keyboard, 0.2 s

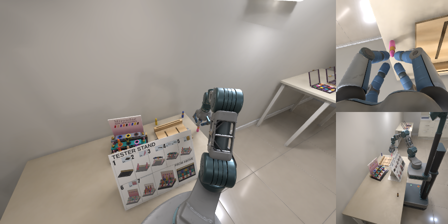R 244 660 682, -4 98 20, -83 -14 54, 21, tips 0 -20 158, 20 0 158, 0 20 157, -20 0 158. Base. Camera 758, 0 63 78, 100 0 0

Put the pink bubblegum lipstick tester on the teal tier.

> a1 f14
